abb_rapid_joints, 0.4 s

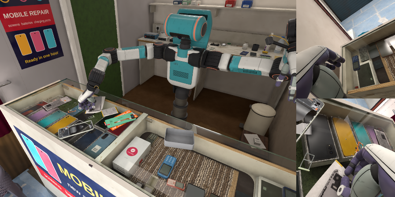R joints 90 52 -87 86 60 -86 83, 619 -337 946, -10 11 -99, 67 -72 -15, 0, tips 18 39 104, 19 56 103, 6 36 86, -8 31 78, -19 32 70. L joints 125 84 -75 97 79 -102 26, 420 520 1241, 0 0 -100, -94 -34 0, 93, tips 15 10 122, 21 -103 119, 4 -105 123, -13 -106 119, -28 -102 98. Torso joints 373. Camera 1127 380 1550, -72 -44 -54, -52 85 0
T_ROB_R: MoveAbsJ [90.3,51.8,-87.0,86.3,59.6,-85.7,82.6], vmax, fine, tool0;
T_ROB_R: g_MoveTo 0.0;
T_ROB_R: Set_thumb [17.6,38.5,103.6];
T_ROB_R: Set_index [19.5,56.1,102.9];
T_ROB_R: Set_middle [6.3,35.9,86.3];
T_ROB_R: Set_ring [-8.5,31.5,77.8];
T_ROB_R: Set_little [-18.6,32.1,70.3];
T_ROB_L: MoveAbsJ [124.6,84.3,-75.1,96.6,78.8,-102.1,26.1], vmax, fine, tool0;
T_ROB_L: g_MoveTo 93.1;
T_ROB_L: Set_thumb [15.0,9.7,122.0];
T_ROB_L: Set_index [21.2,-103.4,119.0];
T_ROB_L: Set_middle [4.0,-104.9,122.9];
T_ROB_L: Set_ring [-12.5,-105.6,119.4];
T_ROB_L: Set_little [-28.3,-101.5,98.4];
Set_torso [373.0];

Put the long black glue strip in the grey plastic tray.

T_ROB_R: MoveAbsJ [90.0,51.8,-87.1,86.1,59.6,-85.4,82.5], vmax, fine, tool0;
T_ROB_R: g_MoveTo 0.3;
T_ROB_R: Set_thumb [17.5,42.6,103.6];
T_ROB_R: Set_index [19.4,52.1,101.9];
T_ROB_R: Set_middle [6.2,36.1,86.5];
T_ROB_R: Set_ring [-8.5,31.3,76.8];
T_ROB_R: Set_little [-17.4,31.7,70.0];
T_ROB_L: MoveAbsJ [124.6,84.2,-75.1,96.5,78.8,-102.1,26.1], vmax, fine, tool0;
